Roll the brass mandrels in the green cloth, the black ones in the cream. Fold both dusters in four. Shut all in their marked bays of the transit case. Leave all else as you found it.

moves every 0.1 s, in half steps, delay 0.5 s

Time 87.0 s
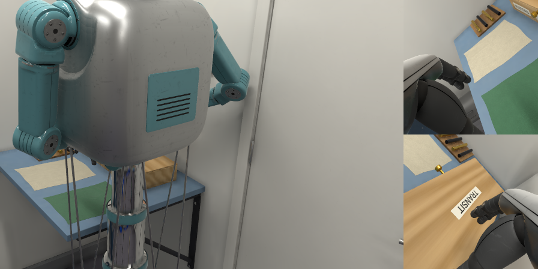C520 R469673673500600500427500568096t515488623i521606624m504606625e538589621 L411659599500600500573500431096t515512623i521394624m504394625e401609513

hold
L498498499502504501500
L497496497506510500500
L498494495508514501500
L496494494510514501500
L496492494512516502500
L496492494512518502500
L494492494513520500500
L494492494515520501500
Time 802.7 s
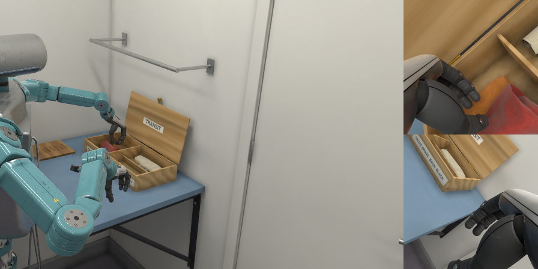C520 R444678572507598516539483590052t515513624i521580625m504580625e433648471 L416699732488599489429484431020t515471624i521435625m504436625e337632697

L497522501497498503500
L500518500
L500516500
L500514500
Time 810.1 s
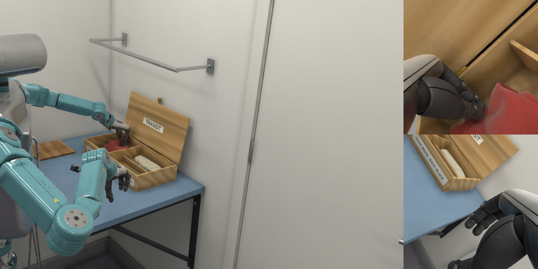C520 R444678572507598516539483590052t515513624i521580625m504580625e433648471 L424704740509599507424512436000t514458626i521452625m504450626e337637696

Lt500512499i500491500m500487500
Lt500505499i499495500m500490500
Lm500491500
Lt500499500m500493500
hold
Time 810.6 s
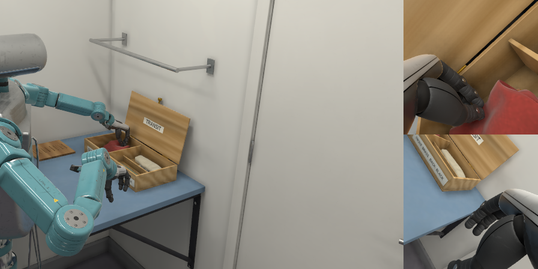C520 R444678572507598516539483590052t515513624i521580625m504580625e433648471 L424704740509599508424512436001t515461625i522445626m504446625e337637696

Lm500495501
L502494501
L502486501m500496502
L502480501
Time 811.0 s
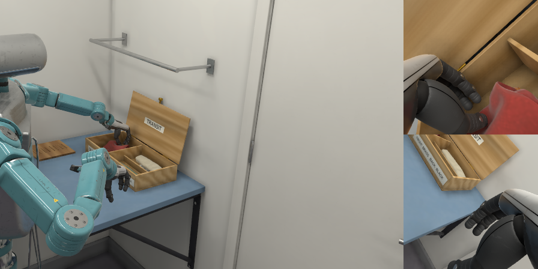C520 R444678572507598516539483590052t515513624i521580625m504580625e433648471 L424704740509599508424512436016t515469624i521438626m504437624e336637696

L500478500m500499501
L497480497m500503500
L495484496499502502500m500505500
L490486492
L485486488499502504500
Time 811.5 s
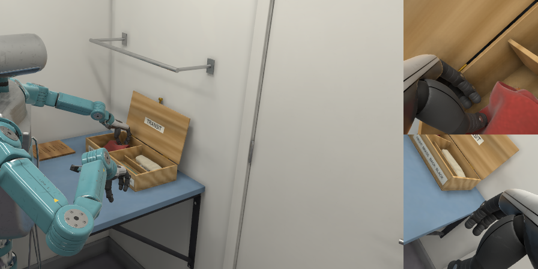C520 R444678572507598516539483590052t515513624i521580625m504580625e433648471 L424703740509599508424512436017t515468624i521438626m504434625e336636696

L482486485497502503500m500501499
L478486484497504501500
L477488481497504501500
L479488482
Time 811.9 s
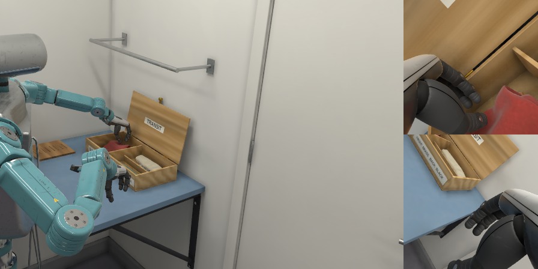C520 R444678572507598516539483590052t515513624i521580625m504580625e433648471 L424699740509599507424512436017t515468624i521438626m504435626e335634697

L480486484499502504500
L479484486
L481486487497500501500
L482486485497500501500
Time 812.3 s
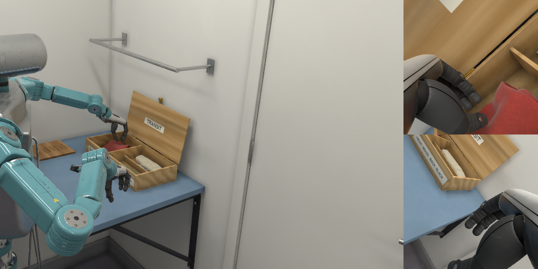C520 R444678572507598516539483590052t515513624i521580625m504580625e433648471 L420696737507600506422510438015t515468624i521438626m504438625e330630697

L483486488497502501500
L483486488
L485488488499500502500
L486488491499500502500
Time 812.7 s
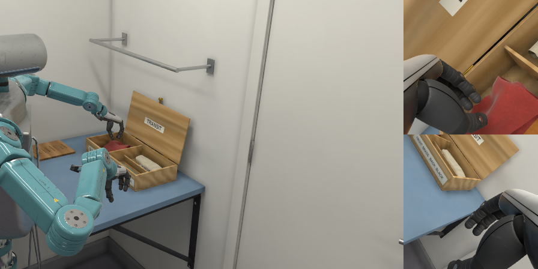C520 R444678572507598516539483590052t515513624i521580625m504580625e433648471 L415693733506600505421508439015t515468624i521438626m504438625e326625697

L488490492497502501500
L490490492
L493494495499500502500
L496498499
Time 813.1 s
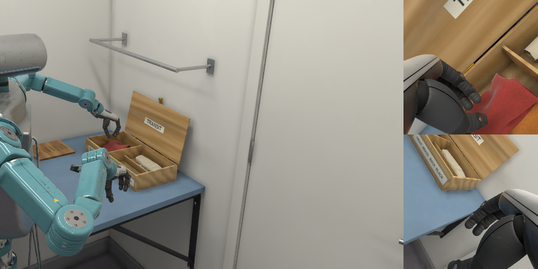C520 R444678572507598516539483590052t515513624i521580625m504580625e433648471 L411690730505600504421507439015t515468624i521438626m504438625e322619697

hold
hold
R500496500 L500496500
R500486500501500498500e491498501 L500484500e498490499
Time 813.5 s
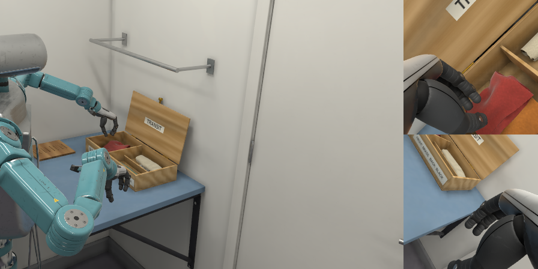C520 R444678572507598516539483590052t515513624i521580625m504580625e433648471 L409687728504600503421505440015t515468624i521438626m504438625e320616697

R498470499e484490503 L500468500e496476499
R498454499e483478505 L500454500501500498500e494466498
R500446500e487470506 L498448499e494462498
R500448500e489466507 L500448500e494464498
R500460500e488468504 L500460500e498470499
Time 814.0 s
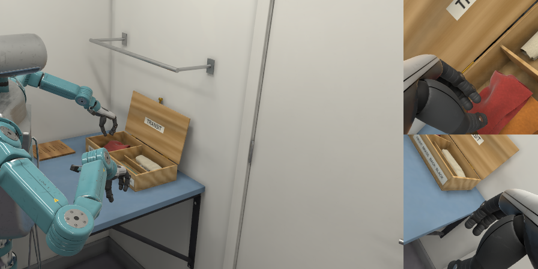C520 R444677572507598516539483590052t515513624i521580625m504580625e433648471 L408687728504600503421505439015t515468624i521438626m504438625e320615697

R500464500e489468502 L502462501e499472497
R500462500e488470504 L500462500e499472497
R500466500e486472504 L500466500e499474497
R502478501e484478503 L500480500e501484498
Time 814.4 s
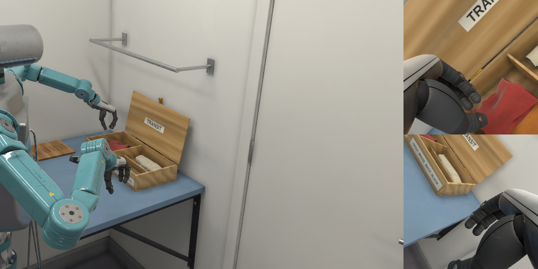C520 R444668572508598516539482590052t515513624i521580625m504580625e430643472 L408677728505600503421506439015t515468624i521438626m504438625e319608696

Re489494502
L500502500499500502500
hold
R500498500500500500500
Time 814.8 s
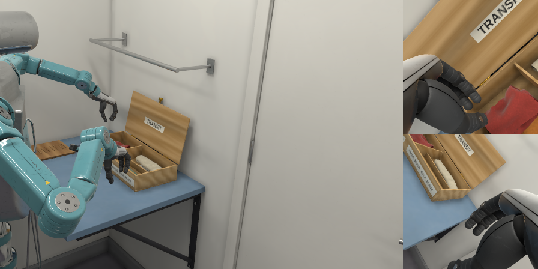C520 R444659572508598516539482590052t515513624i521580625m504580625e428636473 L408668728504600503421505439015t515468624i521438626m504438625e318602696

hold
L500498500501498498500t500505500i500496500m500495500
L500502500501494498500t500510500i500490500m500490500
L500506500501488498500t500515500i500485500m500485500
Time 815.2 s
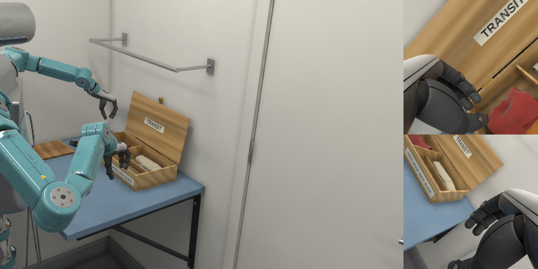C520 R444657572507598516539482590052t515513624i521580625m504580625e425634473 L408666728504600503421505439015t515468624i521438626m504438625e318600696

L500506500501486498500t500518500i500482500m500483500
L500506500501484498500m500487500
L500506500501484496500
L503508499501482496500
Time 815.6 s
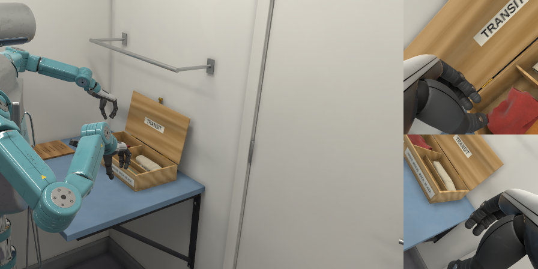C520 R444656572507598516539482590052t515513624i521580625m504580625e425634473 L408666728504600503421505439017t515469624i521437626m504437625e318600696

L502508501501480496500
L502508501501480496500
L502510501503480497500
L503510499501480496500
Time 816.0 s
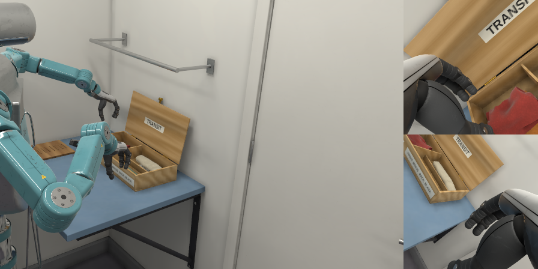C520 R444656572507598516539482590052t515513624i521580625m504580625e425634473 L408667728505600504428506431053t515487625i521419626m504419625e319601696

L502510501501478496500
L502512501501478496500
L502512501501476496500
L502512501501476496500
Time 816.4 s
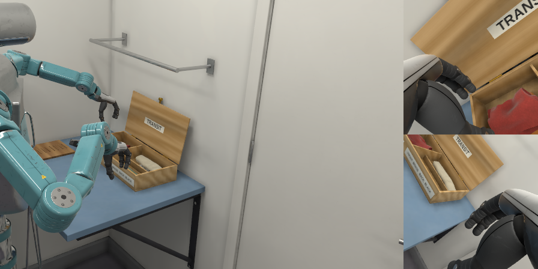C520 R444656572507598516539482590052t515513624i521580625m504580625e425634473 L409669728507600506438509422059t515490624i521417626m504416625e320604695

L504514501503476497500
L504514501501476496500
L504514499501474496500
L504514499501474496500
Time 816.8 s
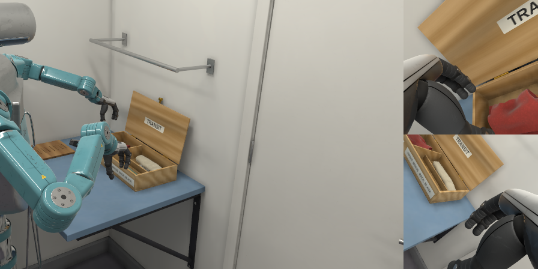C520 R444656572507598516539482590052t515513624i521580625m504580625e425634473 L409671728509599508452512413059t515490624i521417626m504416625e322609695

L504516501501476496500
L504514501502476494500
L504514501503474492500e522520493
L504516501501474492500
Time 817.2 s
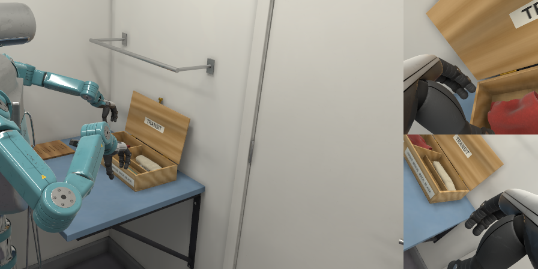C520 R444656572507598516539482590052t515513624i521580625m504580625e425634473 L410674729510599511469514406059t515490624i521417626m504416625e325615694

L504518501499476491500
L503516503499478491500
L505516504499478491500
L505518504499476491500
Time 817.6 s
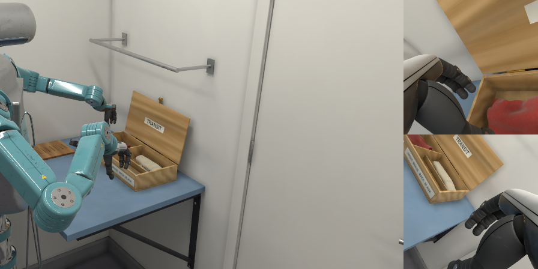C520 R444656572507598516539482590052t515513624i521580625m504580625e425634473 L411677729511598514488515402059t515490624i521417626m504416625e329622692

L506518502498476493500
L506516502498478493500
L505516504499478491500
L505516504501478492500
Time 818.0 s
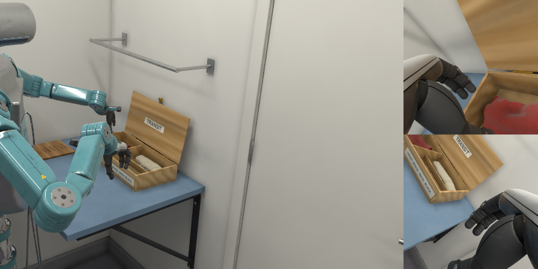C520 R444656572507598516539482590052t515513624i521580625m504580625e425634473 L412680730515598516507515401059t515490624i521417626m504416625e334626690

L505516504501480492500
L506516502498480493500
L505516504498480493500
L505516504500482494500
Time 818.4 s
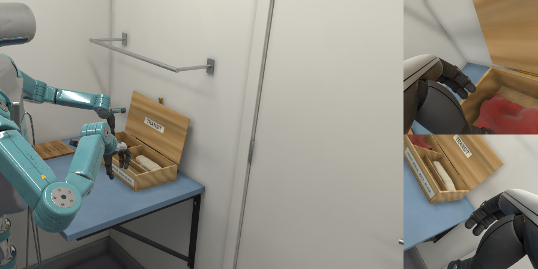C520 R444656572507598516539482590052t515513624i521580625m504580625e425634473 L413684730518597518525513404059t515490624i521417626m504416625e338631687

L505516504500482494500
L505514504500484494500
L506512502500486494500
L506512502500486494500
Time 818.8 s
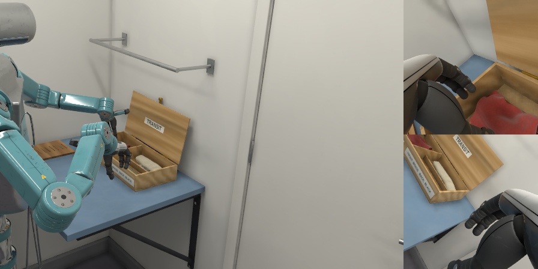C520 R444656572507598516539482590052t515513624i521580625m504580625e425634473 L414688731521596520541510409059t515490624i521417626m504416625e343635684

L504512501499486496500
L504510501499490497500
L502504501499494497500
hold
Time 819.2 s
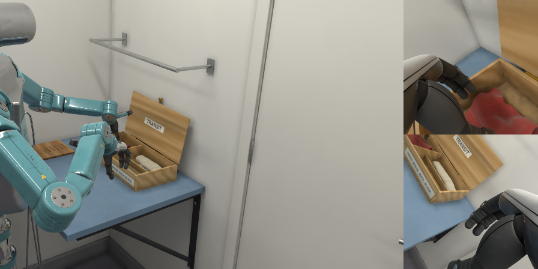C520 R444656572507598516539482590052t515513624i521580625m504580625e425634473 L415691732523595523553507416059t515490624i521417626m504416625e348637682

hold
hold
L499500502501506503500t500495500i500504500m500504500
L499498502501510504500t500496500i500502500m500501500
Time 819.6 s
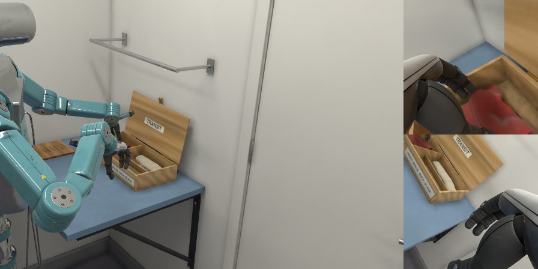C520 R444656572507598516539482590052t515513624i521580625m504580625e425634473 L416693733524594524561505421059t515490624i521417626m504416625e351639680

L499496502501512504500t501492500i500504500m500502500
L501496503501514504500t501500500i500501500
L502496501500516506500t500496500i500503500m500502500
L500498500500516506500t500501500i500501500m500502500
